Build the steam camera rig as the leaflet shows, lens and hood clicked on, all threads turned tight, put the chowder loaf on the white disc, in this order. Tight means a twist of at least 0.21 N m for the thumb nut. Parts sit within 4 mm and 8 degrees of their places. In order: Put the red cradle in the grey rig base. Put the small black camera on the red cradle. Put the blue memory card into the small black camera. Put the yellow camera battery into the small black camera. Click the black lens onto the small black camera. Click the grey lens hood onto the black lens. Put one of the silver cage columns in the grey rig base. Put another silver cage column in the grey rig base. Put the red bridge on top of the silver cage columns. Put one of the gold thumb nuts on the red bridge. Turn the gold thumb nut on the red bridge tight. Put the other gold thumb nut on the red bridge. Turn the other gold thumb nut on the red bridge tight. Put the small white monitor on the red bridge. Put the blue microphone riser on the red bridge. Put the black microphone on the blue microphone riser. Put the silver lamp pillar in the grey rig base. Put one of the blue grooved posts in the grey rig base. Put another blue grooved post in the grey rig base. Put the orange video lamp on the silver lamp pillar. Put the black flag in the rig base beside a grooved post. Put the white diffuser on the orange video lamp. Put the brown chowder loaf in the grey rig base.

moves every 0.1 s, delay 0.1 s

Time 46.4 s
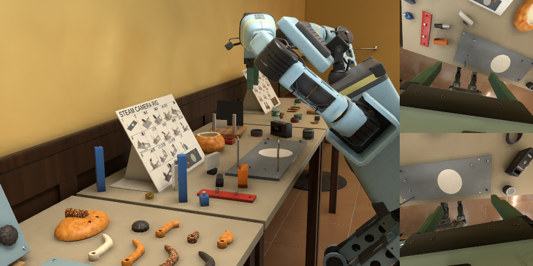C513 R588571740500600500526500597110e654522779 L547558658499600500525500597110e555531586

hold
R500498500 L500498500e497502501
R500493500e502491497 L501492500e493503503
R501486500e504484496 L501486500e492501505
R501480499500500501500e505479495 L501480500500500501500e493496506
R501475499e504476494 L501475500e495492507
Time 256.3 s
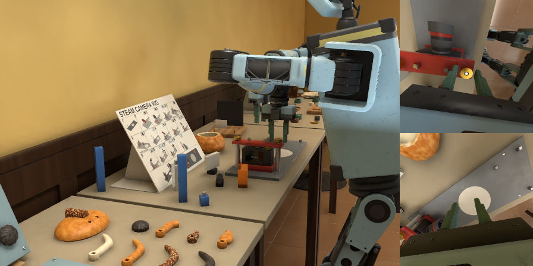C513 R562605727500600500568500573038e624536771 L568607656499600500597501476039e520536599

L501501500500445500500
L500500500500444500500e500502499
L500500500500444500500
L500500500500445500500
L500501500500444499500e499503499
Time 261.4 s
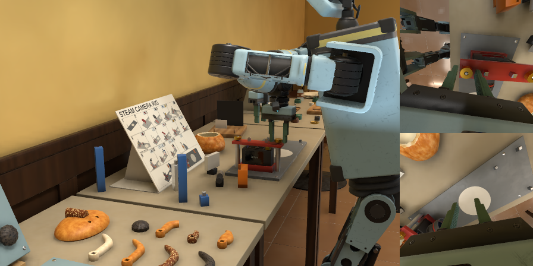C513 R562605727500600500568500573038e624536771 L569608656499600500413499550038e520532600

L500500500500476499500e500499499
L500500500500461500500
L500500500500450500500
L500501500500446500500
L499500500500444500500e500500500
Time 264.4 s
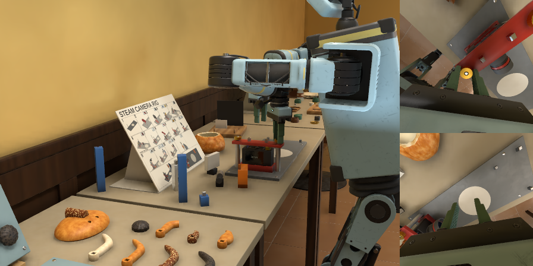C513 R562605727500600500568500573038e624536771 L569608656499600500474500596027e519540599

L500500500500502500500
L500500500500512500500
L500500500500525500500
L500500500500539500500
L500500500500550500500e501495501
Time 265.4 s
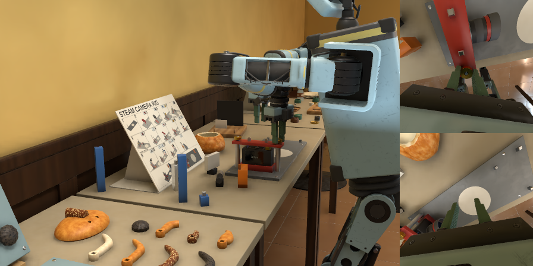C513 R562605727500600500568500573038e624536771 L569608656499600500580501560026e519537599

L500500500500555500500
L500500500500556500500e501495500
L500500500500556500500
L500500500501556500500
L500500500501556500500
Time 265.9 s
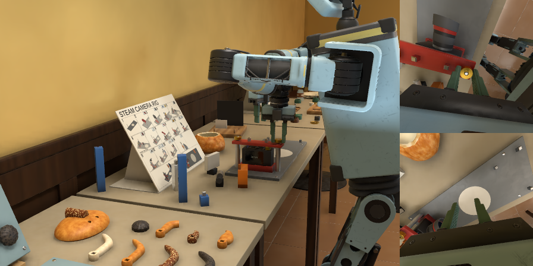C513 R562605727500600500568500573038e624536771 L569608656499600500587501450026e520535599

L500500500500556500500e500495501
L500500500500555500500
L500500500500555500500
L500500500501556500500
L500500500501556500500e501496501
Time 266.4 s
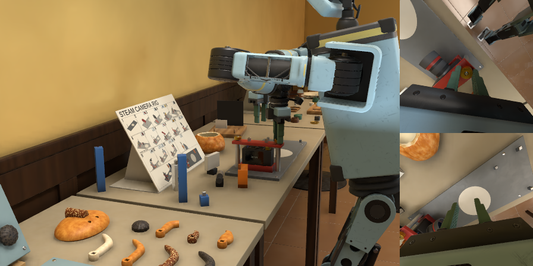C513 R562605727500600500568500573038e624536771 L569608656499600500500500400026e520534600

L500500500501556500500
L500500500501556500500
L500500500501556500500
L500500500501556500500e501496500
L500500500501556500500
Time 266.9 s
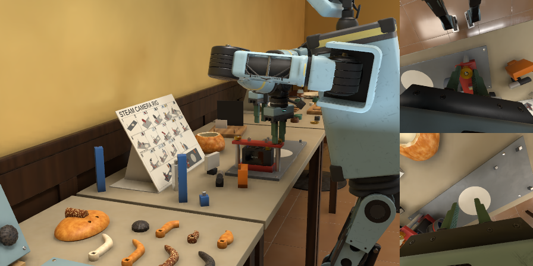C513 R562605727500600500568500573038e624536771 L569608656499600499413499451026e520532600

L500501500501556500500
L500501500501554500500
L500500500500544500500
L500500500500531500500e500497501
L500500500500517500500
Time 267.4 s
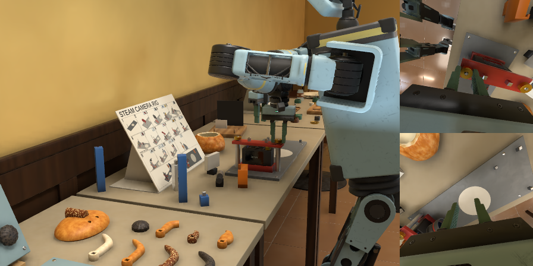C513 R562605727500600500568500573038e624536771 L569608656499600500409499541026e520532600

hold
hold
hold
L500500500500500500512
hold
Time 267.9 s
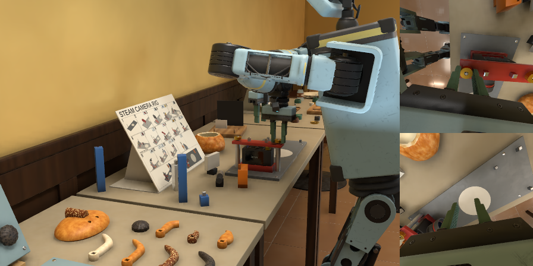C513 R562605727500600500568500573038e624536771 L569608656499600500413499550028e520531600

hold
hold
L500500500500498500500
L500500500500488500500
L500500500500476500500
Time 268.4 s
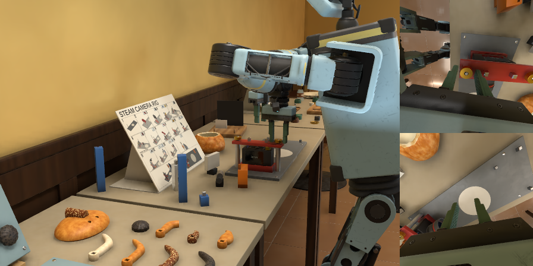C513 R562605727500600500568500573038e624536771 L569608656499600500410499543038e520532600

L500500500500461500500
L500500500500450500500e500500500
L500500500500445500500
L500500500500444500500
L500500500500444499500e500502499
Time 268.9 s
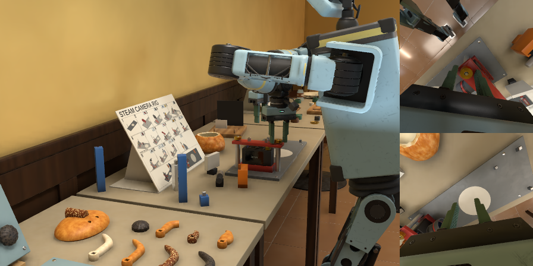C513 R562605727500600500568500573038e624536771 L569608656499600500406499465038e520532600

L500500500500444499500
L500500500499444500500
L500500500499444500500
L500500500500444500500e500500500
L500501500500445500500
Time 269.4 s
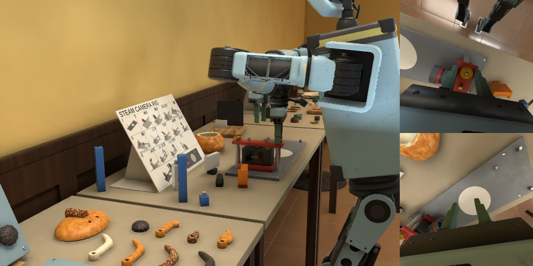C513 R562605727500600500568500573038e624536771 L569608656499600500495500400038e520534600

L500500500499445500500
L500500500499444500500
L500500500500444500500e500501500
L500500500500444500500
L500500500500444500500
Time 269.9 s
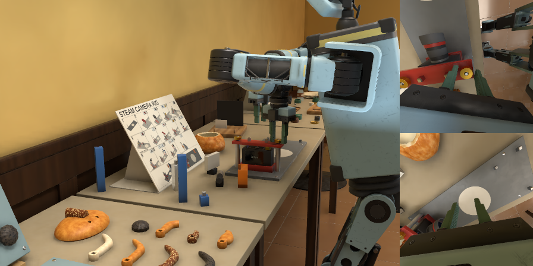C513 R562605727500600500568500573038e624536771 L569608656499600500584501446038e520535600

L500500500500444500500e500503499
L500500500500445499500
L500500500500445499500
L500501500499444500500e499502501
L500500500499444500500
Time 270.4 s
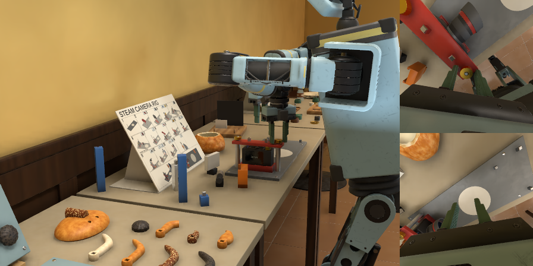C513 R562605727500600500568500573038e624536771 L569608656500600500593500537038e519538599

L500500500500445500500
L500499500500444500500
L500500500500444500500e500502499
L500500500500446500500
L500500500500456500500
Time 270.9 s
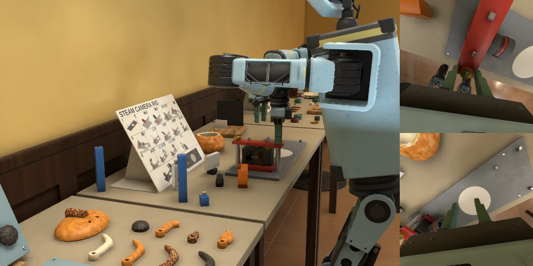C513 R562605727500600500568500573038e624536771 L568608656499600500504500600038e519539599

L500500500500468500461
L500500500500483500500
hold
hold
L500500500500502500500
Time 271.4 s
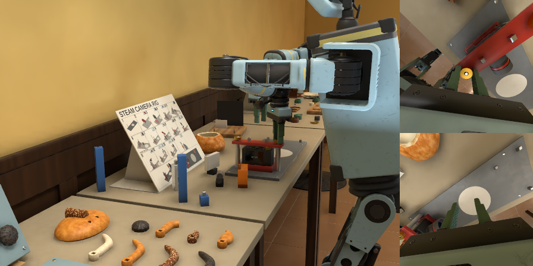C513 R562605727500600500568500573038e624536771 L568608656499600500474500597026e519540598

L500501500500511500500
L500501500500523500500
L500501500500538500500e500495501
L500501500500549500500
L500501500500553500500
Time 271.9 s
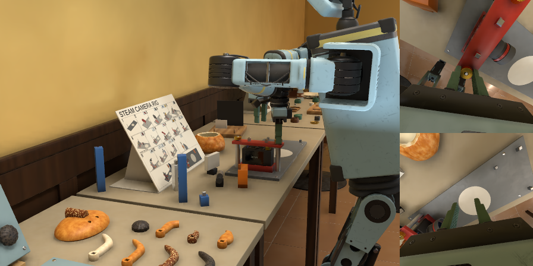C513 R562605727500600500568500573038e624536771 L568608656499600500527500596026e519539599

L500501500500554500500
L500501500500554500500e501494501
L500501500500554500500
L500501500501554500500
L500501500501554500500
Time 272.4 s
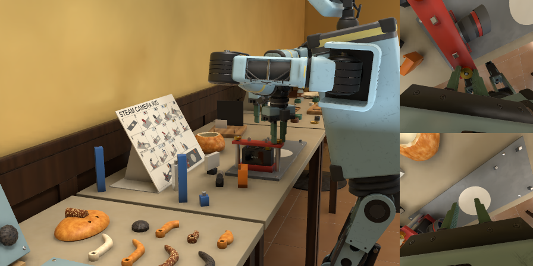C513 R562605727500600500568500573038e624536771 L568608656499600500596501528026e520537599

L500501500500554500500
L500501500500553500500e500495502
L500501500500553500500
L500501500500554500500
L500501500500554500500
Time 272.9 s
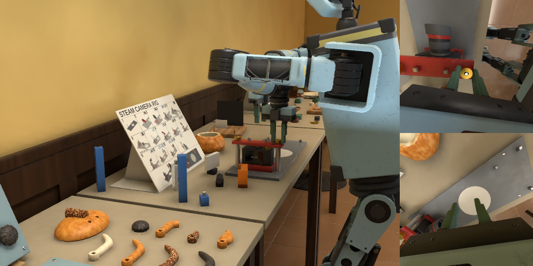C513 R562605727500600500568500573038e624536771 L569608656499600500574500433026e520535600

L500501500500554500500e500495500
L500501500501554500500
L500501500501551500500
L500501500500537500500
L500501500500523500500
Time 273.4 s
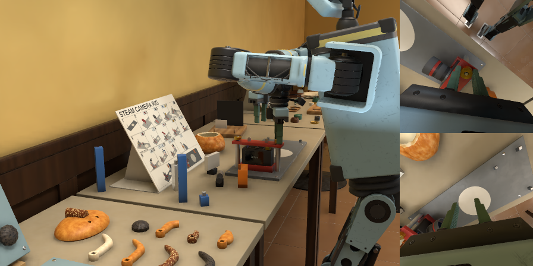C513 R562605727500600500568500573038e624536771 L569608656499600500497500400026e520534600

L500501500501520500500
L500501500501524500500
L500501500500526500500e501496501
L500501500500526500500
L500501500500527500500
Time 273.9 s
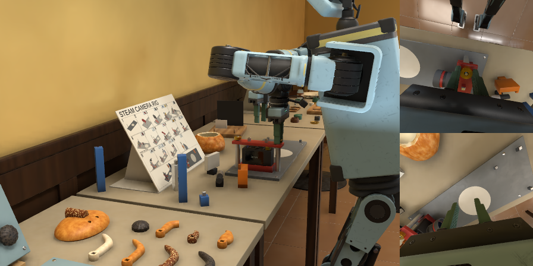C513 R562605727500600500568500573038e624536771 L569608656499600500450499413026e520533600

L500501500500526500500
L500500500501521500500
L500500501501515500500
L500500501500508500500
hold
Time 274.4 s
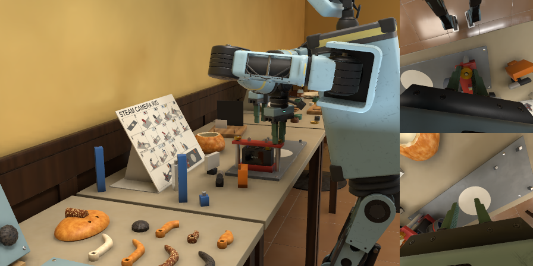C513 R562605727500600500568500573038e624536771 L569608656499600500424499435025e520533600

hold
L500500500500506500500
L500500500501512500500
L500500501501514500500
L500500501500513500500
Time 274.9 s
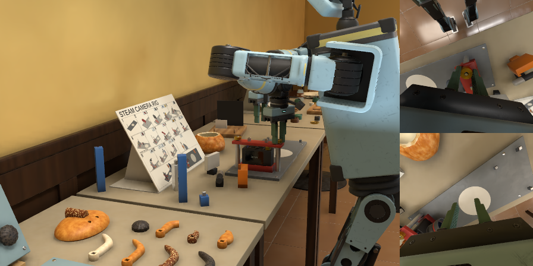C513 R562605727500600500568500573038e624536771 L569608656499600500416499446025e520533600

L500500501500509500500
hold
hold
L500500500500500500500
L500500500500499500512
hold
